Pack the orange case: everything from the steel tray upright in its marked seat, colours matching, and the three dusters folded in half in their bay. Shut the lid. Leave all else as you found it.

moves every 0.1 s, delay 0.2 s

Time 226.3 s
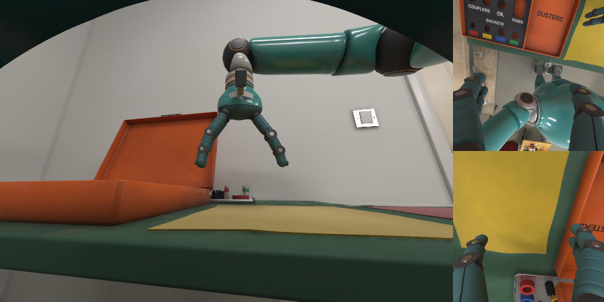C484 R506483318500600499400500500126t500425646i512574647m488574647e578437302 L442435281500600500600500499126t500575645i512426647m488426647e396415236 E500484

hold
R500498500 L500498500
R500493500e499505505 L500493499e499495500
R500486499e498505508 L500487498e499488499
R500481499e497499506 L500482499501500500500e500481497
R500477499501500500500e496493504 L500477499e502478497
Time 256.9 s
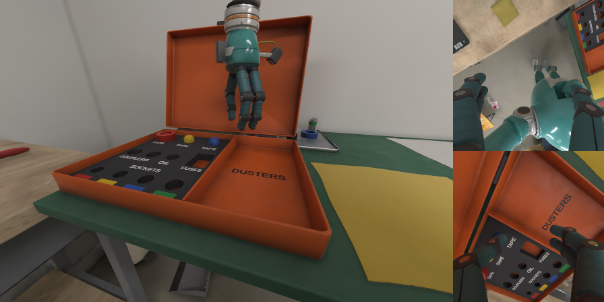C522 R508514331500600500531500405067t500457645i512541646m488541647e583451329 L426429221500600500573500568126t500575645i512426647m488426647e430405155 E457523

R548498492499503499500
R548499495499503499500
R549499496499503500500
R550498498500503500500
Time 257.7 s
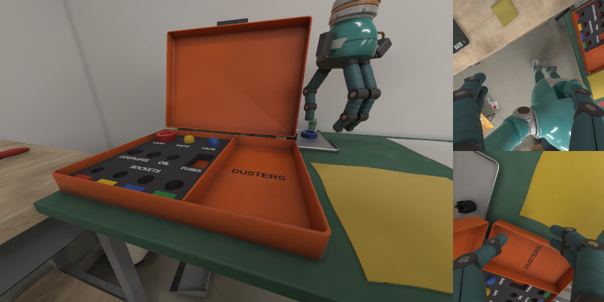C522 R550513325500600500521500402067t500457645i512541646m488541647e618440297 L426429221500600500573500568126t500575645i512426647m488426647e430405155 E457523

R529501537
R518501545
R510502547
R507501549500500499500
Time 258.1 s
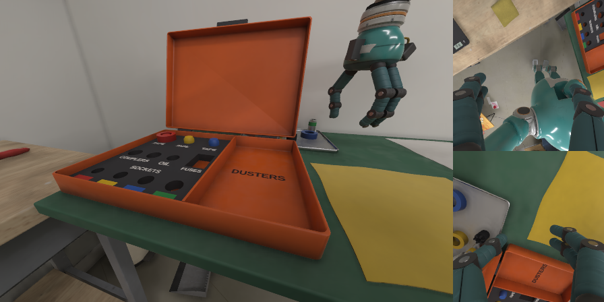C522 R567513336499600500517500402067t500457645i512541646m488541647e623439288 L426429221500600500573500568126t500575645i512426647m488426647e430405155 E457523

R505501549
R505501549
R505501549
R505503547
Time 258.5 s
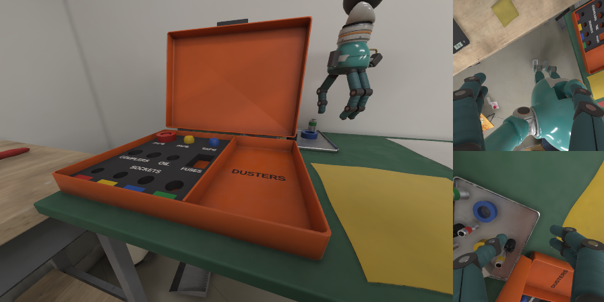C522 R570513354500600499518499402067t500457645i512541646m488541647e617442300 L426429221500600500573500568126t500575645i512426647m488426647e430405155 E457523

R504512541
R503520532
R502527520
R501529509
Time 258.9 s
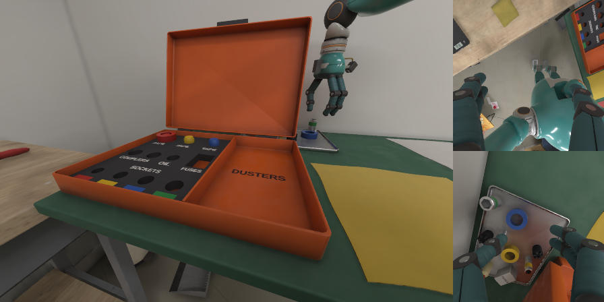C522 R572516376499600499518499402067t500457645i512541646m488541647e608447312 L426429221500600500573500568126t500575645i512426647m488426647e430405155 E457523

R501527502
R500523500
R500519500
R500515500
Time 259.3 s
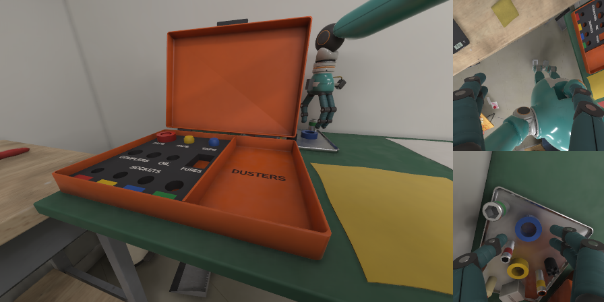C522 R573528382500600500517500402067t500457645i512541646m488541647e604451317 L426429221500600500573500568126t500575645i512426647m488426647e430405155 E457523

R500511500
R500507500
hold
hold
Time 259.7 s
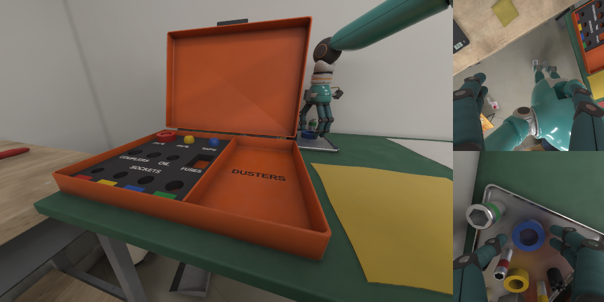C522 R573534382500600500517500402067t500457645i512541646m488541647e603452318 L426429221500600500573500568126t500575645i512426647m488426647e430405155 E457523

hold
Rt500508500i500492500m500492500
Rt500512500i500488500m500488500
Rt500512500i500488500m500488500
Rt500512500i500488500m500488500
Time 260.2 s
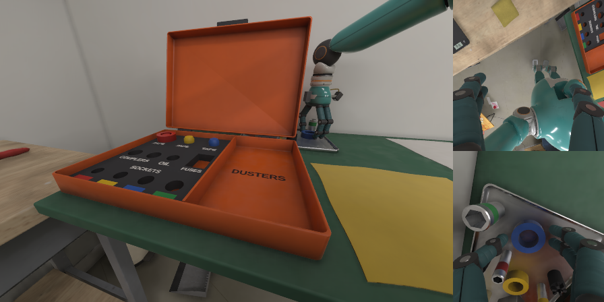C522 R573535382500600500517500402060t500461646i512538647m488538647e603453318 L426429221500600500573500568126t500575645i512426647m488426647e430405155 E457523

Rt500503499i500499499m500498499
Rt500508497i500496498m500494498
Rt500514495i500492497m500490497
Rt500515496i500490498m500488497
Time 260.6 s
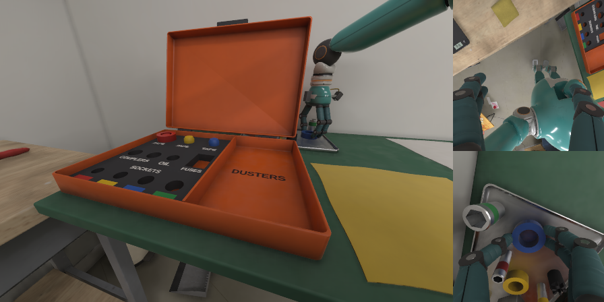C522 R573535382500600500517500402047t500467646i512531647m488532647e603453318 L426429221500600500573500568126t500575645i512426647m488426647e430405155 E457523

Rt500515496i500489498m500487497
hold
hold
R500496500
R500491500
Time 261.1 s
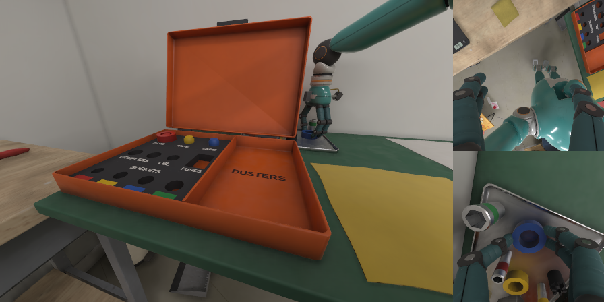C522 R573535382500600500517500402045t500469645i512530646m488532646e603453318 L426429221500600500573500568126t500575645i512426647m488426647e430405155 E457523

R500484500
R499477499
R499469497
R499464493500501500500
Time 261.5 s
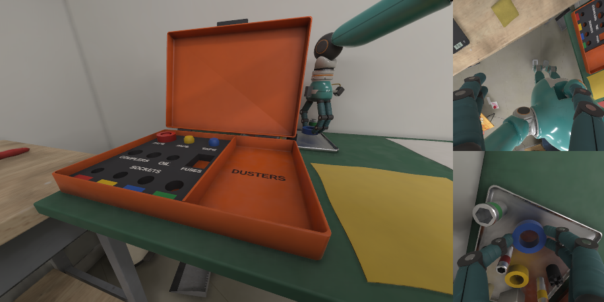C522 R573530382500600500517500402045t500469645i512530646m488532646e604452317 L426429221500600500573500568126t500575645i512426647m488426647e430405155 E457523

R497469479500506500500
R496478464500510500500
R495488455500513500500
R494495451499514500500e521490472
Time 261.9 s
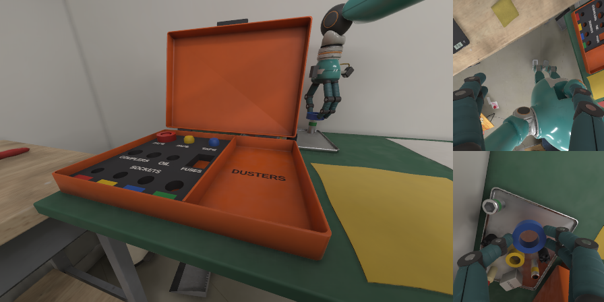C522 R572517375500600500512500401045t500469645i512530646m488532646e607447312 L426429221500600500573500568126t500575645i512426647m488426647e430405155 E457523

R493499450499514500500
R493499451500514501500
R493500450500514501500
R491499451499514500500
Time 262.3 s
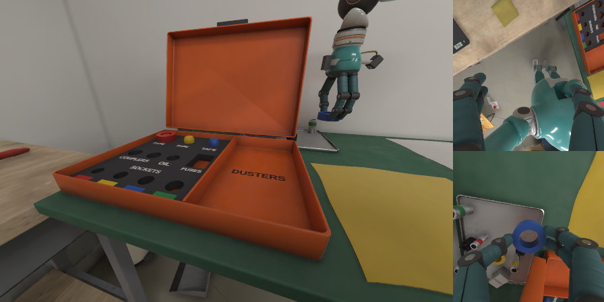C522 R569515354500600501491501400045t500469645i512530646m488532646e616442300 L426429221500600500573500568126t500575645i512426647m488426647e430405155 E457523

R485499454499515500500
R478500459499516501500
R467500470499516501500
R457500480499517500500
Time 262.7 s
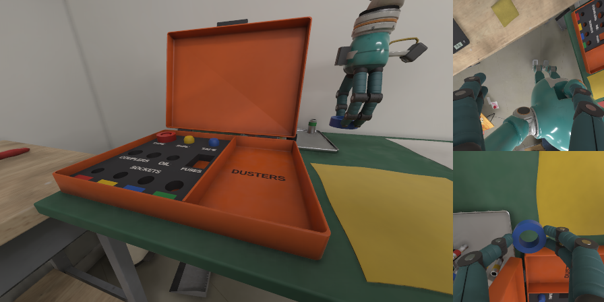C522 R564514334500600501470501405045t500469645i512530646m488532646e622439290 L426429221500600500573500568126t500575645i512426647m488426647e430405155 E457523

R452501492499516500500
R450502500500514501500
R449502504500513501500
R449501505500514501500
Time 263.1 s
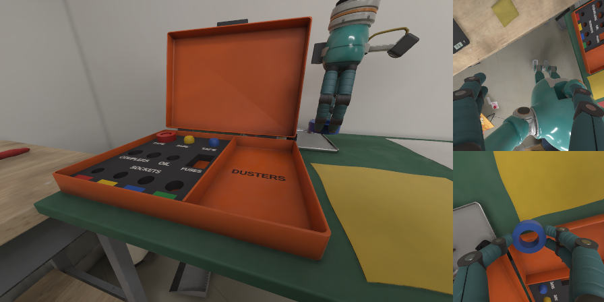C522 R546515326500600500449500414045t500469645i512530646m488532646e616440300 L426429221500600500573500568126t500575645i512426647m488426647e430405155 E457523

R450501507500514500500
R450502510500514500500e457513535
R452503515500513501500e455512529
R454503519501513501500
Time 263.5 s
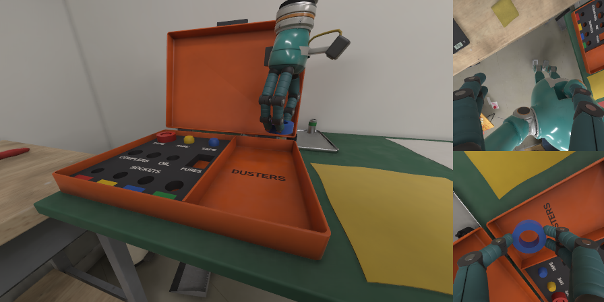C522 R524515329500600500432500426045t500469645i512530646m488532646e600448319 L426429221500600500573500568126t500575645i512426647m488426647e430405155 E457523

R457504523501513500500
R458504527500512500500
R462505527500511500500
R467507524501510501500
